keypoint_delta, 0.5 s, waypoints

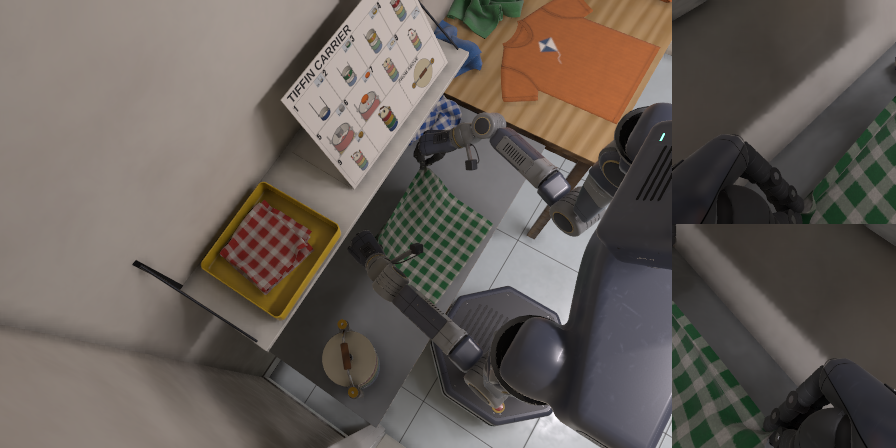R 85 1334 662, -21 98 -5, -97 -20 15, 0, tips 15 44 124, 25 51 126, 5 48 125, -11 43 55, -22 42 50. L -77 1335 421, -1 97 25, 57 21 -79, 0, tips 15 -38 125, 24 -47 125, 8 -50 125, -10 -43 56, -22 -42 51. Base. Camera 1484, -12 93 34, 99 13 0

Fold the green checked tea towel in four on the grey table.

R530504471503501501503502501t502510497i497493497m500497499r500500500l501500500 L525505475t503474489i497508496m497511494r500500500l500500500 B500500500
